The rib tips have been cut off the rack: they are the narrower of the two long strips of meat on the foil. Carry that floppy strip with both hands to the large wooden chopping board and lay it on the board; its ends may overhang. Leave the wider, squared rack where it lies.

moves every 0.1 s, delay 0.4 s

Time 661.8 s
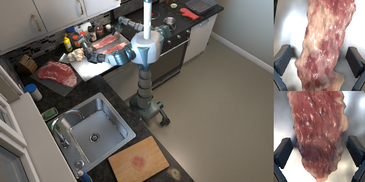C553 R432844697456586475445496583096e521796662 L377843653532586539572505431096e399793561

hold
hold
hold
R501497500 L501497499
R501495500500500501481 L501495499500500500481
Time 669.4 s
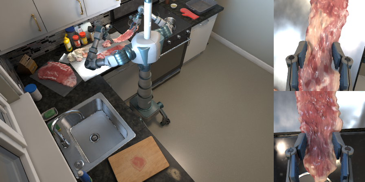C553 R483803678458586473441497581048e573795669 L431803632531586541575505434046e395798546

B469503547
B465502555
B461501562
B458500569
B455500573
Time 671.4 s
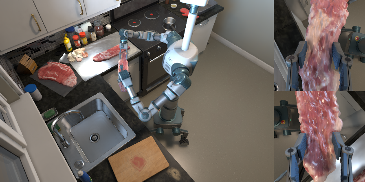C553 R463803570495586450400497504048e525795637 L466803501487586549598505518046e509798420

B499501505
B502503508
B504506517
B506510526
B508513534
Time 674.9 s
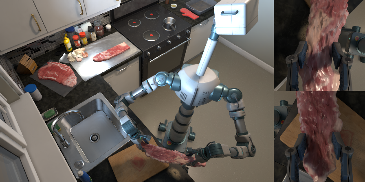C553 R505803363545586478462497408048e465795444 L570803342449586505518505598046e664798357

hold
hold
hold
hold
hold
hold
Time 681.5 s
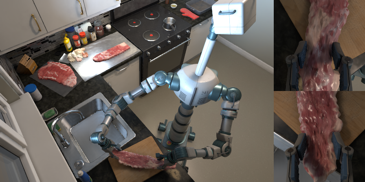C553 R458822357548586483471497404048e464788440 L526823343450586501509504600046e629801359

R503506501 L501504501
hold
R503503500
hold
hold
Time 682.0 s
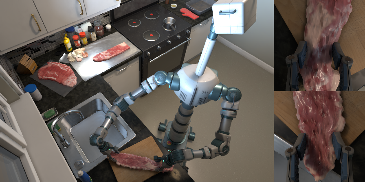C553 R455832357548586482471496404049e465790438 L524833343449586500508505600047e629805362

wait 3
R501498501500500500500 L501497500500500500500
hold
hold
L501498501
hold
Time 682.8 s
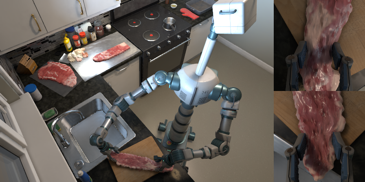C553 R455832357548586482471496404049e465790438 L524834343449586500508505600047e629805363

R501497501500500500500 L502497501
hold
hold
hold
R502499501500500501540 L501499501500500500540
R502499501500500501540 L501499500500500500540
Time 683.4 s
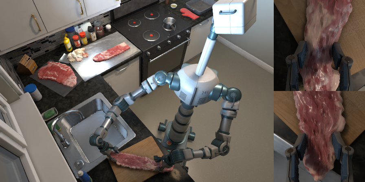C553 R454832357549585483472496404048e465790438 L525833342449586500508505600046e629805362

R501499501500501501538 L501498500500500500540
L502497501500500500534
R502498501499500500500
hold
R502497501500500500500
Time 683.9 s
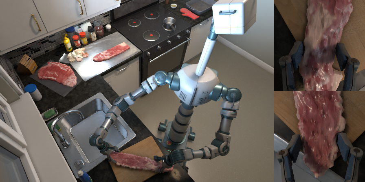C553 R454832357549586483472497404075e465790437 L524834342449586500509505600068e629805363

R503494501501501501500 L501495501
R505489501 L500489502
R505477503500500501500 L501476504
R504465505 L503464506
R505458509 L504457508
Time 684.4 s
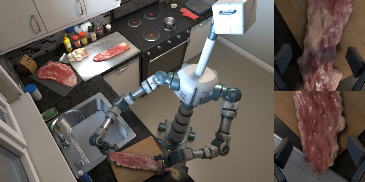C553 R454832357548586482472496404096e465790438 L525833342449586500509505600096e629805362

R506457512 L505457512
R507459515e491485510 L506460515
R508464517e490484513 L506464516
R507473515e492486511 L505473514
R505482511e494488507 L504483510
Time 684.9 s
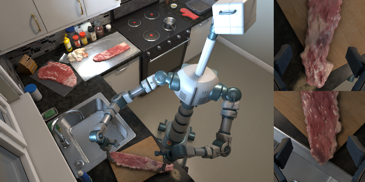C553 R456817359547587482471496404096e462786441 L525817345449586500508505600096e628800359

Re497492502 L502492505
hold
hold
R502498501 L502499501500499500500
hold
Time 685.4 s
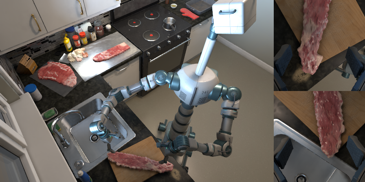C553 R459802366547587482471496404096e457779448 L527803352449586500509505600096e627794356

L502498501500500500500
hold
hold
R502498501 L502498500
R503497501 L503498500
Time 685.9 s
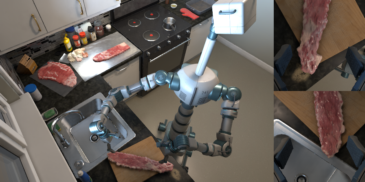C553 R459802366547586482471496404096e457778449 L527803352449586500508505600096e626794356

hold
R503498500 L503498501
hold
hold
hold
hold
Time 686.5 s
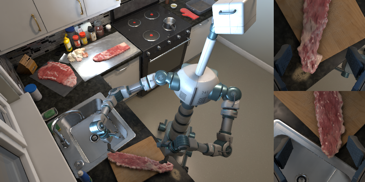C553 R459802366547586482471496404096e457778449 L528803352449586500508504600096e627794356

hold
hold
hold
hold
hold
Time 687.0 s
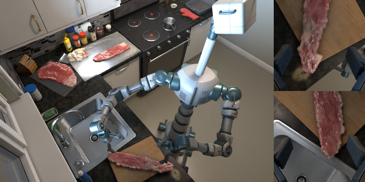C553 R459802366547586482471496404096e457778449 L528803352449586500508504600096e627794356

hold
hold
hold
hold
hold
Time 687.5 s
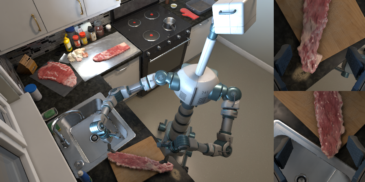C553 R459802366547586482471496404096e457778449 L528803352449586500508504600096e627794356

done
